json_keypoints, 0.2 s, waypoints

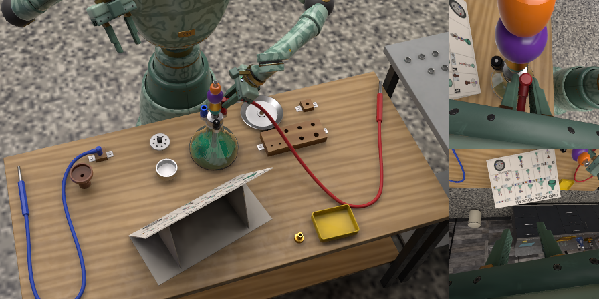R 467 -239 591, 61 21 -76, -33 94 -1, 43. L 468 37 251, -10 -60 -79, -99 16 0, 17. Base. Camera 1537 -361 1719, -51 19 -84, 31 95 3
{"right": {"points": [393.4, -264.3, 683.0, 477.1, -268.8, 591.6, 456.4, -209.7, 591.2]}, "left": {"points": [480.2, 109.1, 346.6, 449.8, 39.9, 251.4, 486.7, 33.9, 251.4]}, "base": [0.0, 0.0, 0.000]}

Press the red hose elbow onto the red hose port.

{"right": {"points": [392.6, -264.3, 682.9, 476.4, -268.7, 591.6, 455.7, -209.6, 591.2]}, "left": {"points": [480.2, 108.8, 348.3, 458.8, 38.4, 253.0, 478.7, 35.3, 253.0]}, "base": [-0.2, 0.2, 0.000]}
